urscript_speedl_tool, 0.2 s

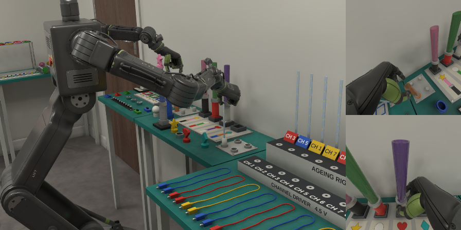R 202 489 1660, -12 80 58, 98 1 19, 19, tips 15 23 124, 15 71 125, 6 43 74, -10 40 66, -22 39 59. L -13 408 1920, 8 98 -19, -91 0 -42, 21, tips 15 -21 125, 16 -71 126, 6 -43 75, -10 -40 66, -21 -39 60. Base. Camera 1352, -2 31 95, 100 6 0

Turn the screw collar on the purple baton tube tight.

speedl(in_tool([0.000, -0.002, 0.002, -0.89, 0.01, 1.18]), a=5) # right
rq_move(249) # right
set_thumb([0.003, 0.043, -0.011]) # right
set_index([0.005, -0.043, -0.011]) # right
set_middle([0.000, -0.001, -0.014]) # right
set_ring([0.000, 0.002, -0.013]) # right
set_little([0.004, 0.005, -0.011]) # right
speedl(in_tool([0.000, 0.002, -0.001, 0.00, 0.00, 0.00]), a=5) # left
rq_move(199) # left
set_thumb([0.000, 0.000, 0.000]) # left
set_index([0.000, 0.000, 0.000]) # left
set_middle([0.000, 0.000, 0.000]) # left
set_ring([0.000, 0.000, 0.000]) # left
set_little([0.000, 0.000, 0.000]) # left
set_base([0.000, 0.000, 0.00])
